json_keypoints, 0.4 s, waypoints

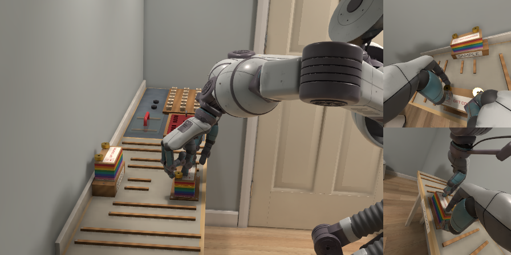R 642 117 68, 13 25 -96, 55 78 28, 17, tips 22 32 153, 23 84 155, 9 54 93. L 694 231 75, -2 -6 -100, -83 -56 5, 6, tips 21 -38 153, 27 -76 155, 8 -54 86. Base. Camera 616 1489 681, 3 -94 -35, -100 -5 4
{"right": {"points": [627.1, 87.5, 183.5, 632.3, 103.1, 63.2, 652.6, 131.9, 73.4], "thumb": [22.0, 32.2, 152.9], "index": [22.6, 84.3, 154.9], "middle": [8.8, 54.4, 92.8]}, "left": {"points": [696.8, 238.2, 195.2, 683.4, 223.5, 76.1, 705.1, 238.0, 74.7], "thumb": [21.0, -38.2, 153.2], "index": [27.2, -75.9, 154.9], "middle": [8.5, -53.6, 85.8]}, "base": [0.0, 0.0, 0.000]}

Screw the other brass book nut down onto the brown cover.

{"right": {"points": [628.5, 89.1, 179.2, 633.1, 104.0, 58.8, 653.3, 132.1, 68.4], "thumb": [21.8, 32.1, 152.9], "index": [22.6, 80.2, 154.9], "middle": [8.7, 54.3, 92.8]}, "left": {"points": [699.0, 238.2, 194.2, 686.0, 227.4, 75.0, 704.2, 235.6, 73.9], "thumb": [24.1, -66.8, 142.9], "index": [28.8, -49.2, 144.0], "middle": [8.5, -53.6, 80.7]}, "base": [-0.4, 0.4, 0.000]}
